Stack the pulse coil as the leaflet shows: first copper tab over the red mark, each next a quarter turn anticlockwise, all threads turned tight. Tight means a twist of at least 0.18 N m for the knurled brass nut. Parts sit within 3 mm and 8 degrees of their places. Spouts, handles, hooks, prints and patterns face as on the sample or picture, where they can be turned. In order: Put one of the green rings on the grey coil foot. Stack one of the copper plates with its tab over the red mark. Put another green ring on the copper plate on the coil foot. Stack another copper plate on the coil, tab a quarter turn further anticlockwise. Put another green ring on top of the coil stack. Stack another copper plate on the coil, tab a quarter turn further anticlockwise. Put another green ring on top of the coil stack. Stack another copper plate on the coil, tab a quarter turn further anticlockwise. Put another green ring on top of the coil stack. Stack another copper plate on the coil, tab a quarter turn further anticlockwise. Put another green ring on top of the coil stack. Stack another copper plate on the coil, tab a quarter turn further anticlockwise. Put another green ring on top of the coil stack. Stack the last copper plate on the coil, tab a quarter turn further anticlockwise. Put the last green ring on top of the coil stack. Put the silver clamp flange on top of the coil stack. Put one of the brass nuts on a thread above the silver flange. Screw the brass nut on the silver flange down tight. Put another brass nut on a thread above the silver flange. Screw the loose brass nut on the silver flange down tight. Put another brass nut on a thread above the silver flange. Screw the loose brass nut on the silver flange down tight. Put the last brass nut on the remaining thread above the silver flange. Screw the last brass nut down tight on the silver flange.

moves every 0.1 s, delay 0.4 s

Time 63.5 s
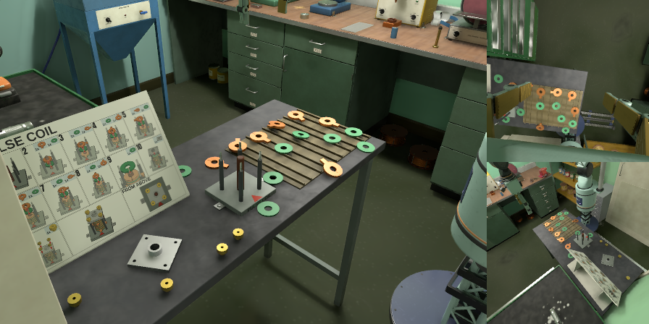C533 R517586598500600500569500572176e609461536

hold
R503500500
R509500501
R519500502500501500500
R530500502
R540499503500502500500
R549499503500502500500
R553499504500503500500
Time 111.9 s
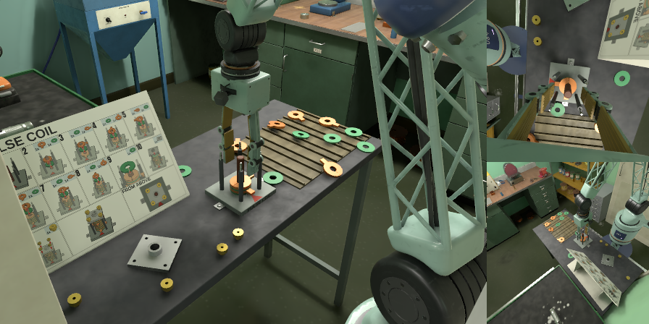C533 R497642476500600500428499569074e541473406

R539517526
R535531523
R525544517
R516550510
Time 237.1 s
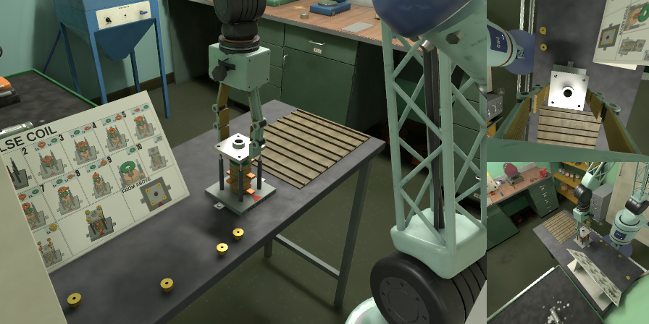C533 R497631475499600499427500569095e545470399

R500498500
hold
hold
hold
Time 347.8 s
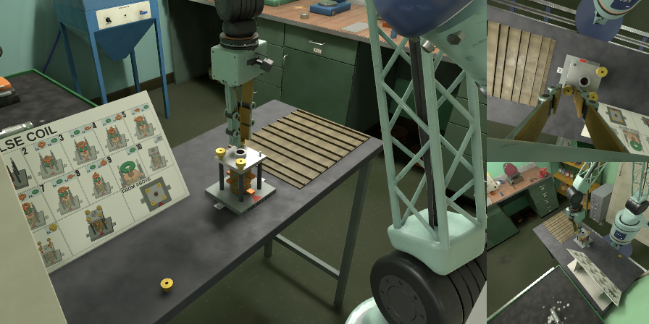C533 R497633488500600500446500416033e542473409

R500500500500459500500
R500500500500459500500
R500500500500459500500
R500500500500459500500
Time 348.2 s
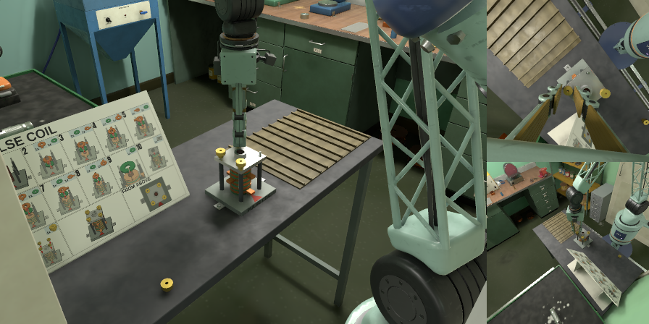C533 R497633488500600500504500400033e542473409

R500500500500459500500
R500500500500459500500
R500500500500459500500
R500500500500460500500
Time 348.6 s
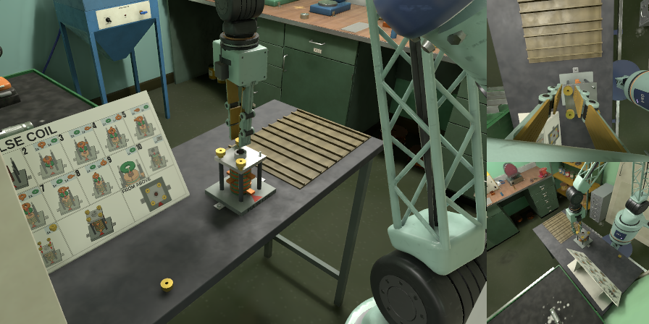C533 R497633488500600500562500421033e542473409

R501500500500460500500
R500500500500459500500
R500500500500459500500
R500500500500459499500
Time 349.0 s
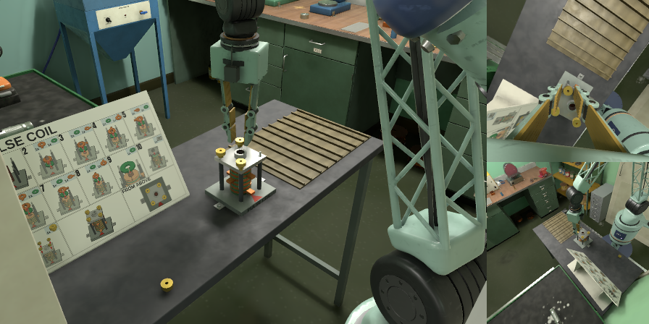C533 R497633488500600500596500471033e542473409

R500500500500459499500
R499501500500459500500
R500500500500459500500
R501500500500459500500
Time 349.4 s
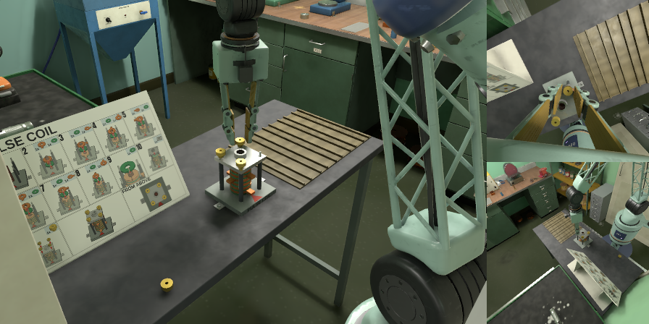C533 R497633488500600500595500532033e542473409

R500500500500459500500
R500500500500460500500
R500500500500459500500
R500500500500459500500
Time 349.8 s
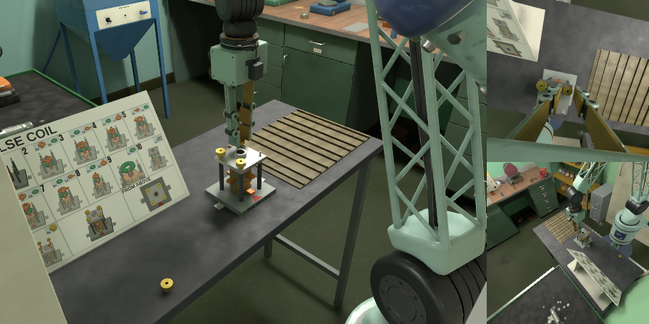C533 R497633488500600500559500581033e542473409

R500500500500459500500
R500500500500459500500
R500500500500459500500
R500500500500459500500
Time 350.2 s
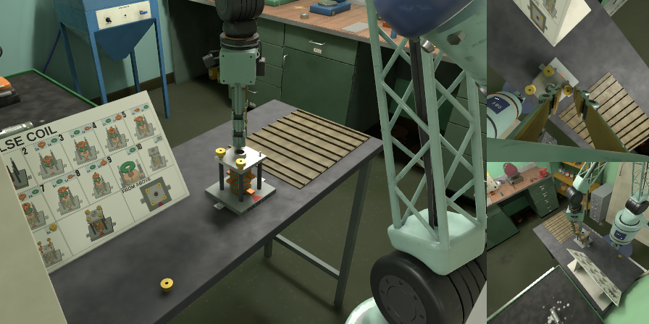C533 R497633488500600500501500600033e542473409

R500500500500464500500
R500500500500474500500
R500500500500484500500
hold
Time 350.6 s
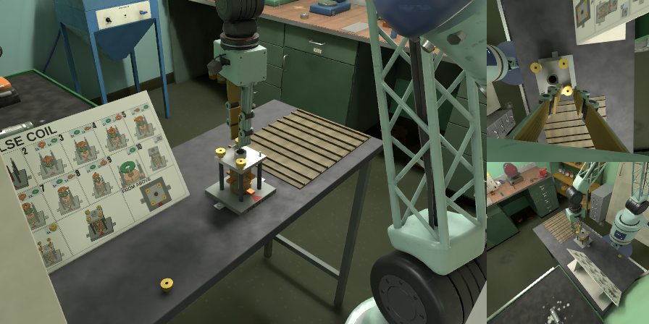C533 R497633488500600500443500582033e542473409

R500500500500499500500
hold
hold
R500500500500500500488
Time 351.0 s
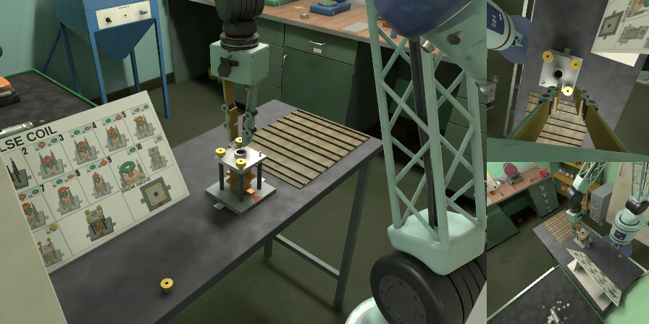C533 R497633488500600500418500558033e542473409

hold
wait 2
R500500500500500500493
hold
hold
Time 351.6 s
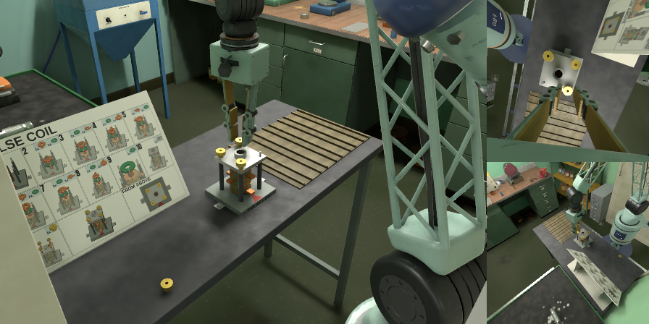C533 R497633488500600500418500557027e542473409

hold
R500501500500504500500
R500503500500512500500
R500504500500522500500
R500504500500533500500
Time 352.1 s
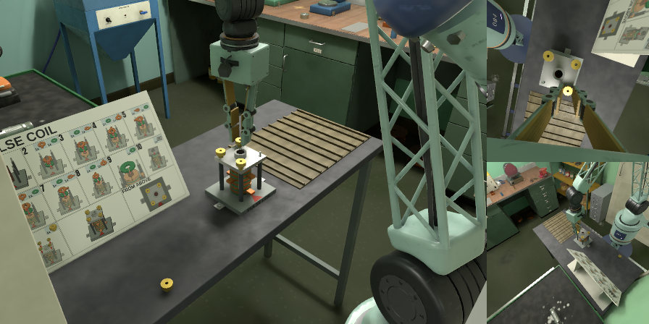C533 R497633488500600500418500557024e542473409

R500504500500539500500
R500504500500541500500
R500504500500542500500
R500504500500542500500
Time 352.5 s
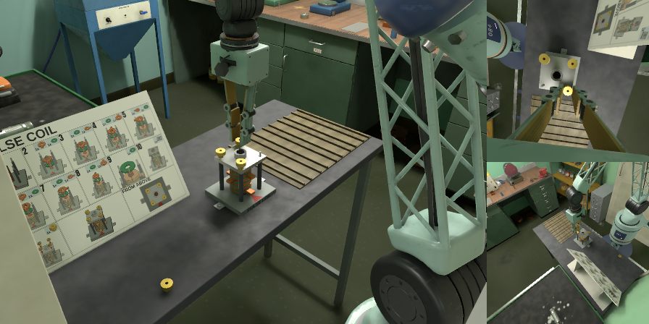C533 R497633488500600500429500571024e542473410

R500504500500541500500
R500504500500541500500
R500504500500542500500
R500504500500542500500
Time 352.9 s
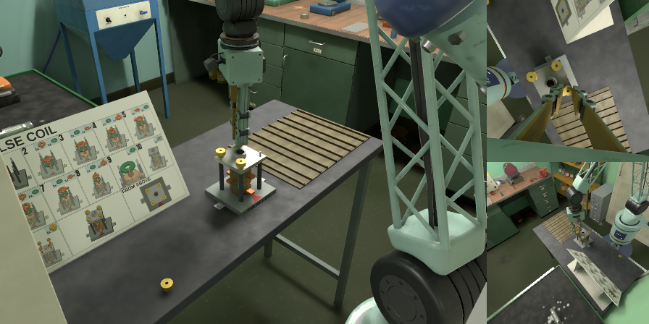C533 R497633488500600500482500598024e542473410

R500503500500541500500
R500503500500541500500
R500503500500542500500
R500503500500542500500
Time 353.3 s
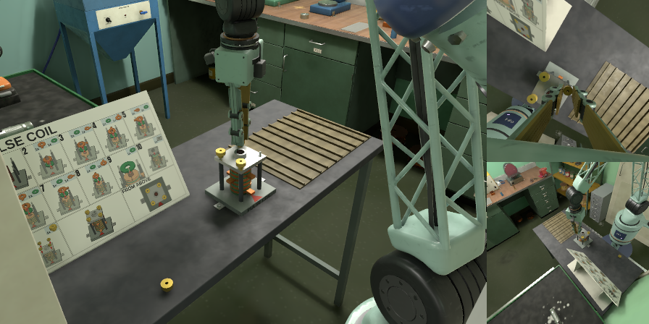C533 R497633488500600500542500591024e542473410

R500503500500542500500
R500503500500541500500
R500503500500541500500
R500503500500542500500
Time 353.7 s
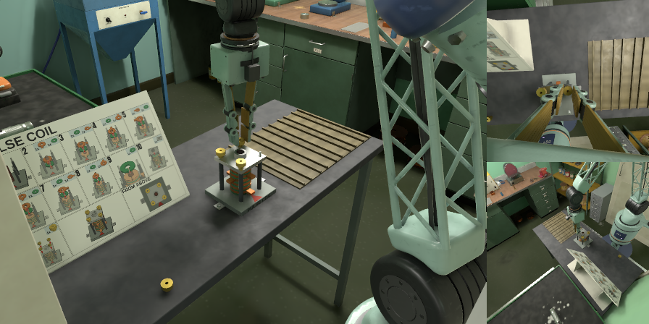C533 R497633488500600500587500550024e542473409

R500503500500542500500
R500503500500541500500
R500503500500541500500
R500503500500542500500
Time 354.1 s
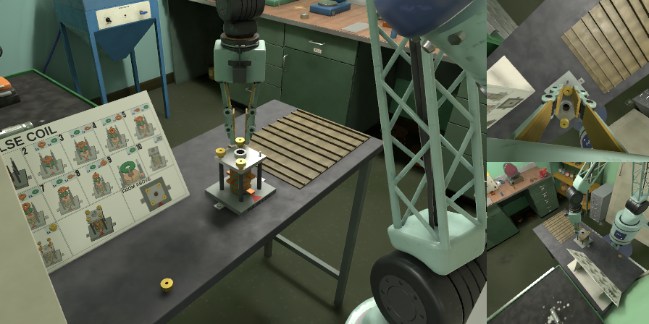C533 R497633488500600500600500491024e542473409

R500503500500542500500
R500503500500541500500
R500503500500541500500
R500503500500542500500
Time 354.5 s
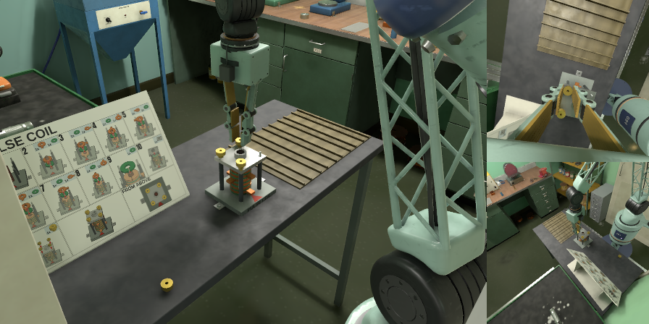C533 R497633488500600500576500435024e542473409

R500503500500542500500
R500503500500542500500
R500503500500542500500
R500503500500541500500
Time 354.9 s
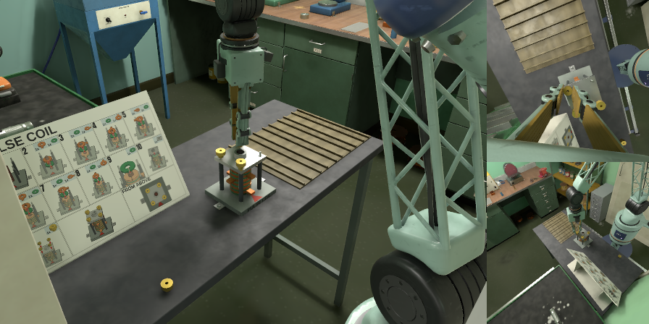C533 R497633488500600500524500403024e542473409

R500502500500536500500
R500501500500527500500
R500500500500517500500
R500500500500508500500
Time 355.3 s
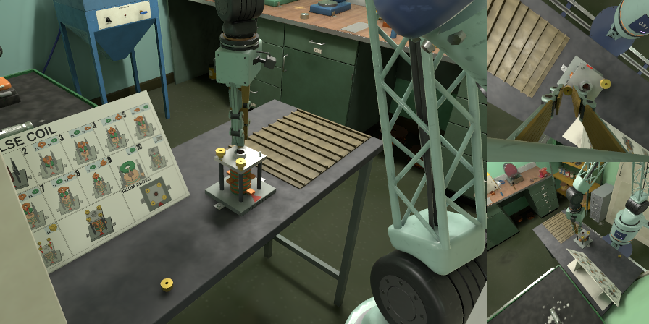C533 R497633488500600500463500407024e542473409

hold
hold
R500500500500500500510
R500500500500500500509
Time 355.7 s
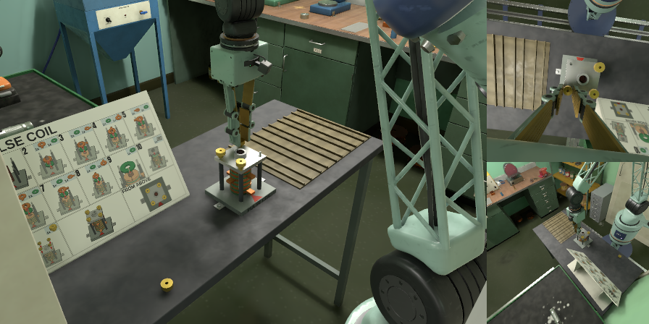C533 R497633488500600500429500430024e542473409

hold
hold
R500500500500499500500
R500500500500492500500
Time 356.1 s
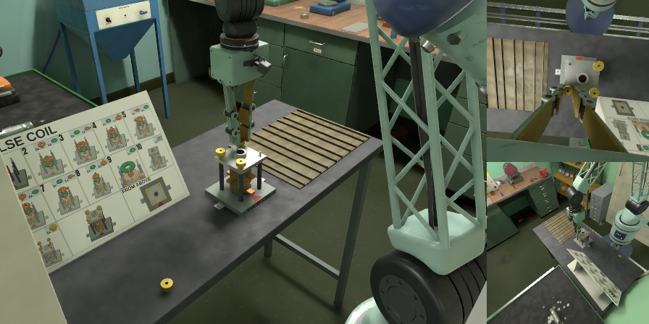C533 R497633488500600500427500431025e542473409

R500500500500483500500
R500500500500472500500
R500500500500464500500
R500500500500460500500
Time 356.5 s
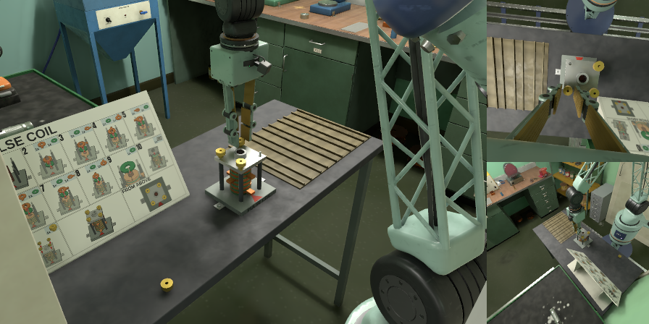C533 R497633488500600500429500430033e542473409

R500500500500459500500
R500500500500459500500
R500500500500459500500
R500500500500459500500
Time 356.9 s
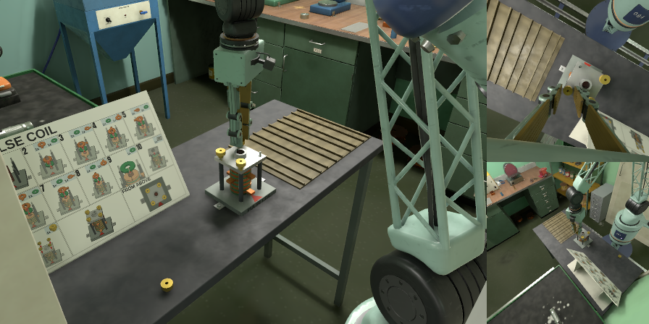C533 R497633488500600500466500406033e542473409

R500500500500459500500
R500500500500459500500
R500500500500460500500
R500500500500460500500
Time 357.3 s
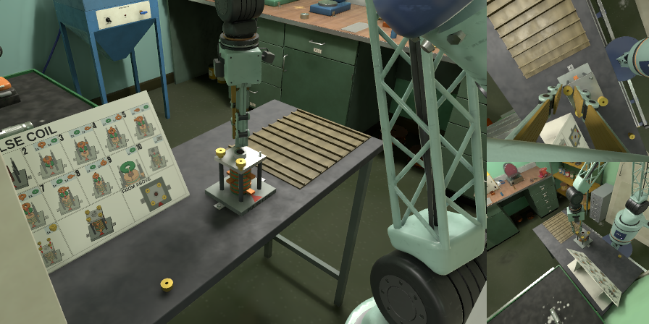C533 R497633488500600500527500404033e542473409

R500500500500459500500
R500500500500459500500
R500500500500459500500
R500500500500459500500
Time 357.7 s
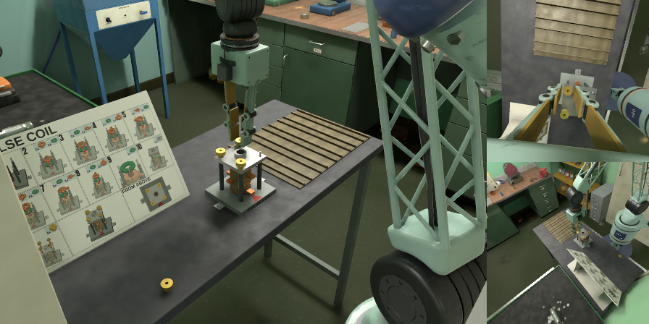C533 R497633488500600500578500437033e542473409

R500500500500459500500
R500500500500459499500
R500500500500459499500
R500500500500459500500
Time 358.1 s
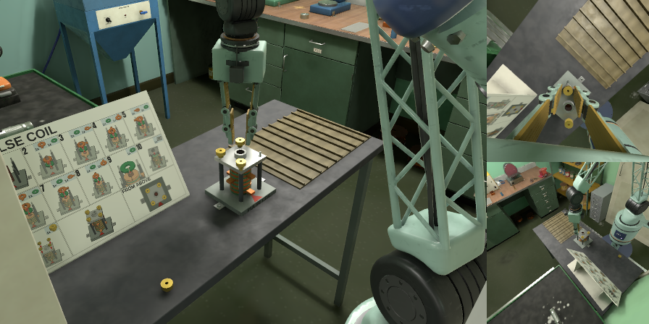C533 R497633488500600500600500494033e542473409

R501500500500459500500
R500500500500459500500
R500500500500460500500
R500500500500460500500
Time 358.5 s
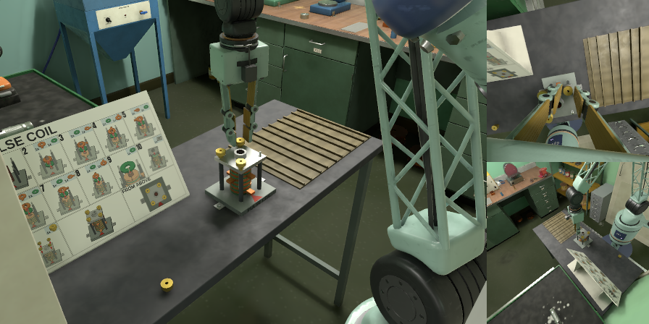C533 R497633488500600500585500553033e542473409

R500500500500459500500
R500500500500459500500
R500500500500459500500
R500500500500459500500
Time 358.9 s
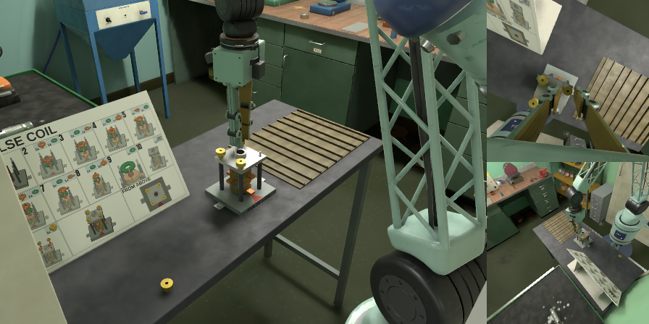C533 R497633488500600500539500592033e542473409

R500500500500459500500
R500500500500459500500
R500500500500461500500
R500500500500469500500
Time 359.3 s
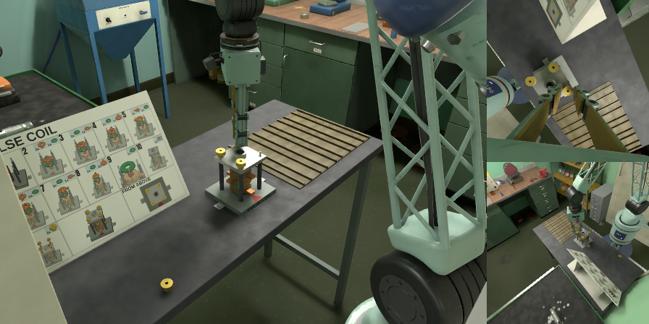C533 R497633488500600500478500598033e542473409

R500500500500478500500
R500500500500489500500
R500500500500497500500
hold
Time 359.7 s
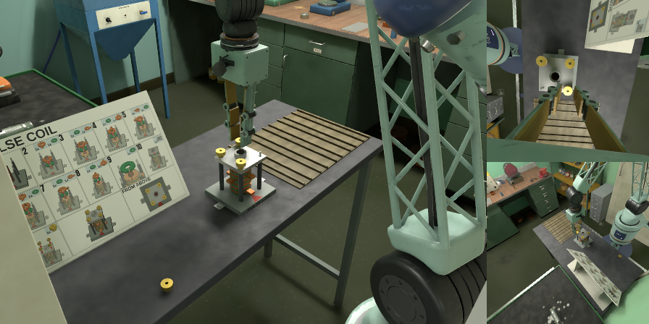C533 R497633488500600500428500569033e542473409

hold
R500500500500500500488
hold
hold
R500500500500500500493
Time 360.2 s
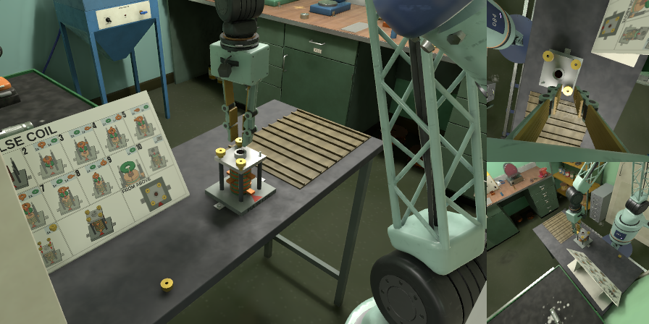C533 R497633488500600500418500558033e542473409

hold
hold
R500501500500504500500
R500503500500512500500
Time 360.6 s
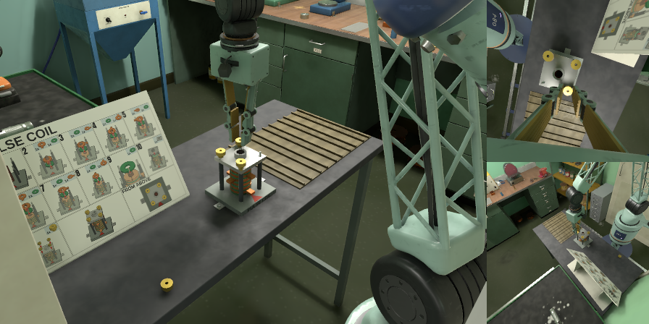C533 R497633488500600500418500558024e542473409

R500504500500522500500
R500504500500533500500
R500504500500540500500
R500504500500542500500
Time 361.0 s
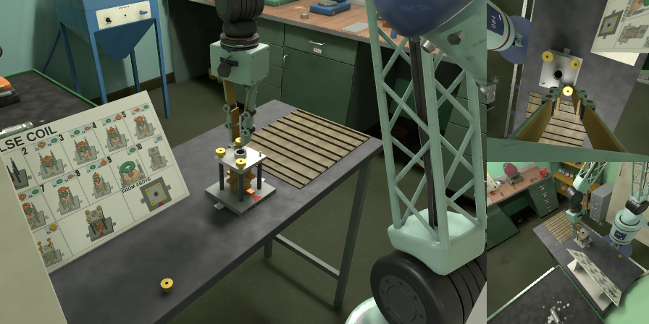C533 R497633488500600500421500561024e542473409

R500504500500542500500
R500504500500542500500
R500504500500542500500
R500504500500542500500
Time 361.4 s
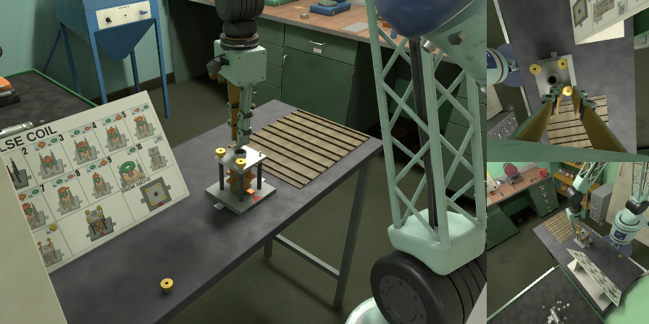C533 R497633488500600500460500592024e542473409

R500504500500542500500
R500504500500542500500
R500504500500542500500
R500504500500543500500
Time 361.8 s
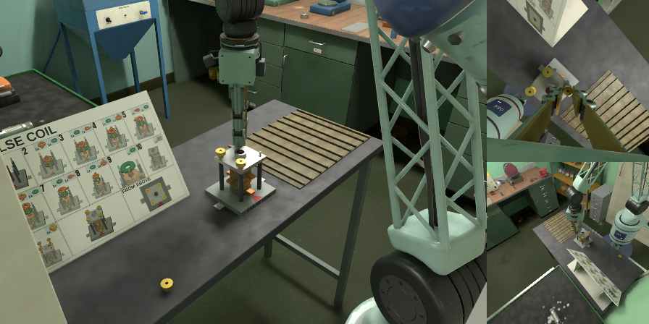C533 R497633488500600500521500598024e542473410

R500503500500543500500
R500503500500542500500
R500503500500542500500
R500503500500542500500
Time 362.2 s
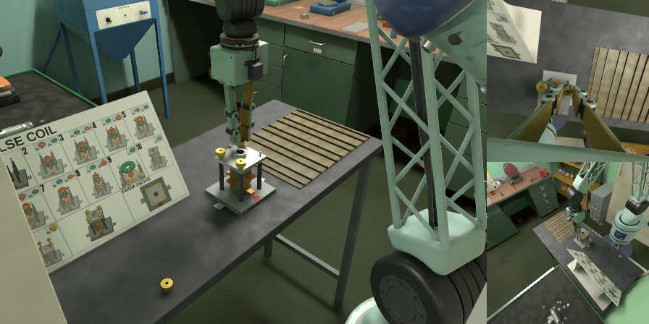C533 R497633488500600500574500567024e542473410

R500503500500542500500
R500503500500542500500
R500503500500542500500
R500503500500542500500
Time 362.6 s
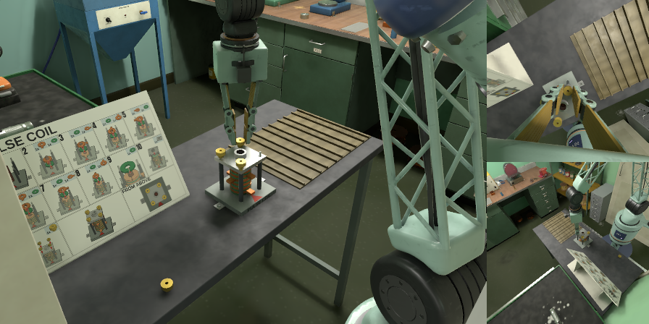C533 R497633488500600500599500511024e542473409

R500503500500543500500
R500503500500543500500
R500503500500542500500
R500503500500542500500
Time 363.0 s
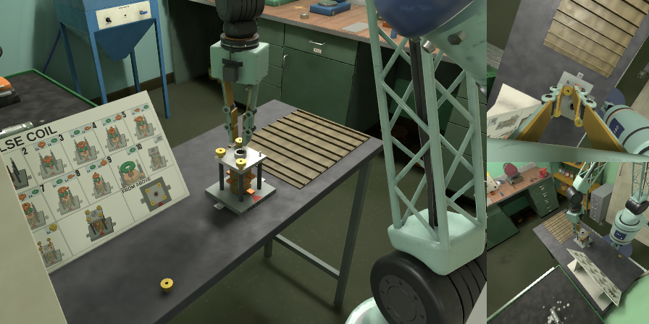C533 R497633488500600500587500451024e542473409

R500502500500538500500
R500501500500530500500
R500500500500519500500
R500500500500509500500
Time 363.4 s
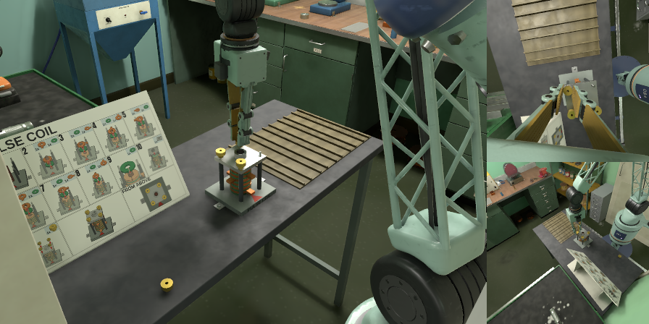C533 R497633488500600500543500410024e542473409

hold
hold
R500502500500509500500
R500503500500518500500
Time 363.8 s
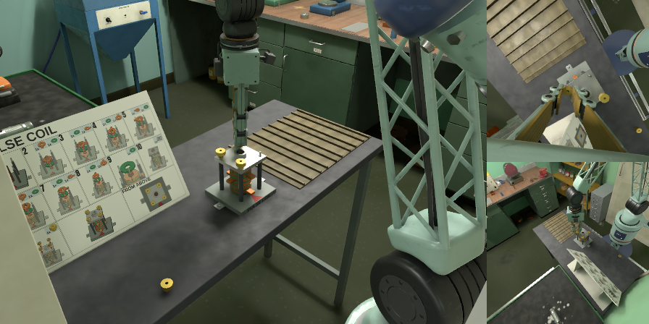C533 R497633488500600500508500400024e542473409

R500503500500526500500
R500503500500532500500
R500503500500536500500
R500503500500536500500
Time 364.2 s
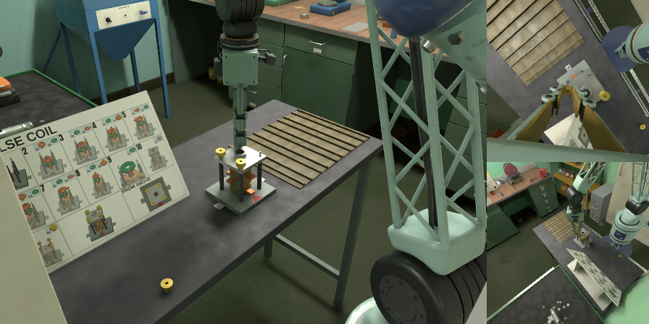C533 R497634488500600500500500400024e542473410

R500501500500530500500
R500500500500523500500
R500499500500513500500
hold
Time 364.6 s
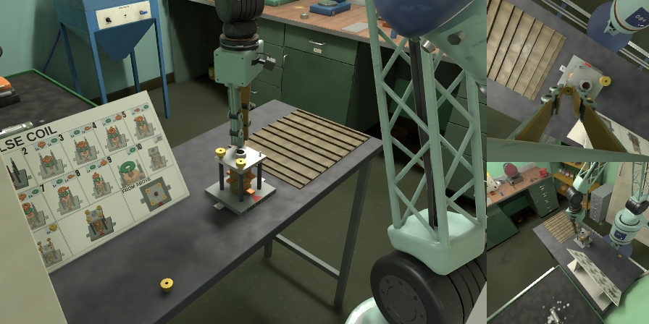C533 R497634488500600500457500410025e542473410

hold
hold
hold
hold
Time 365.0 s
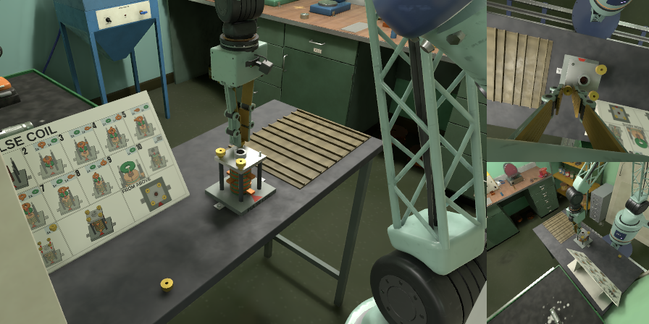C533 R497634488500600500435500424024e542474410

R500498500
hold
hold
R500498500500502500511
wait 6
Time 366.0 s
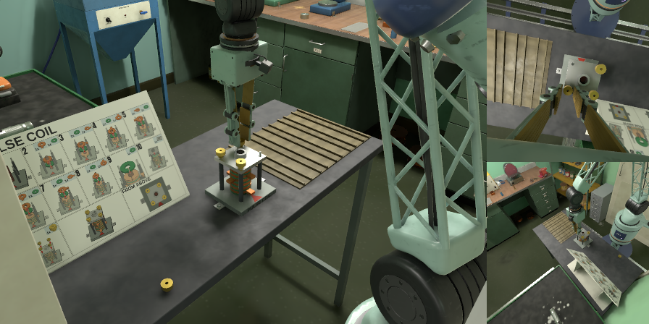C533 R497633488500600500434500424036e542473409

hold
hold
R500501500
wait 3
R500497499500499500507
R499494497500497500500
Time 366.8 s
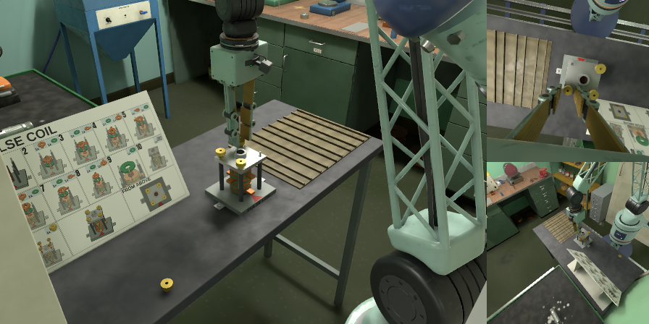C533 R497633488500600500434500425035e542473409

R496490490500492500500
R493488482500485500500
R489489471500476500500
R485493463500469500500
R482499458499465500500
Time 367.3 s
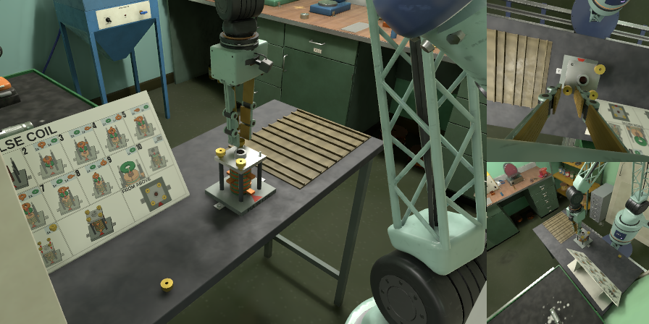C533 R497632488500600500435500424038e542473408

R482503456499463500500
R483507455498462500500
R482509455498463501500
R481513456498463501500
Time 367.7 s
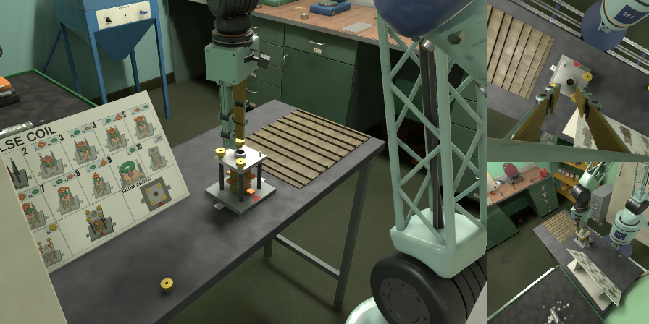C533 R492628476500600501464501407042e544470399

R482516455498463501500
R482519455498462501500
R482521455497462501500
R482524455497463500500
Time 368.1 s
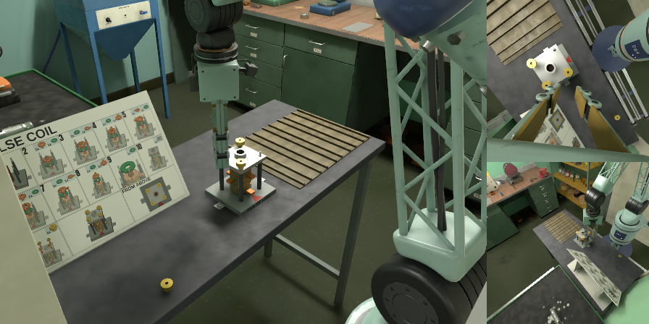C533 R485630458501600502518502402042e543468390

R482526455498463500500
R482526454498463501500
R482524455497463502500
R482522455497462501500
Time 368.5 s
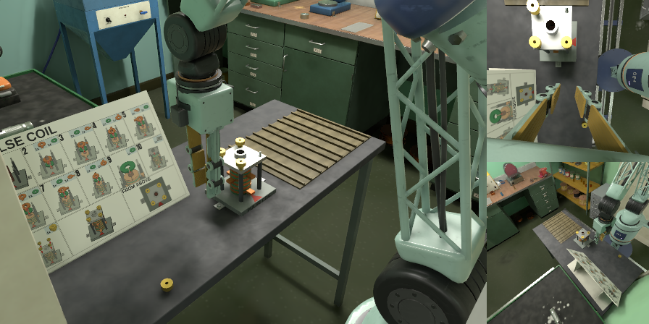C533 R477638438501600502568501427042e538468385

R482519455497462501500
R483516457497464501500
R485513461497468501500
R487511468497474501500
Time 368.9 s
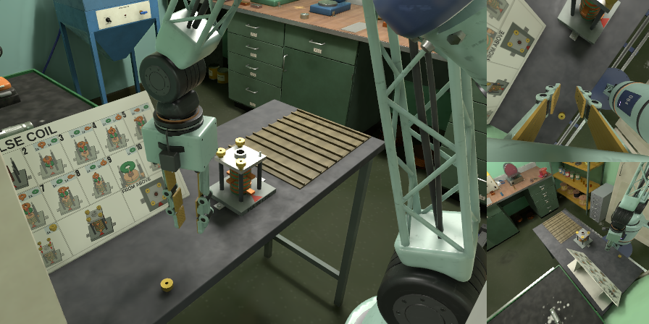C533 R469649419501600502597499474042e529470382

R491508477497481501500
R495505488497490501500
R497503495498496501500
R499502499
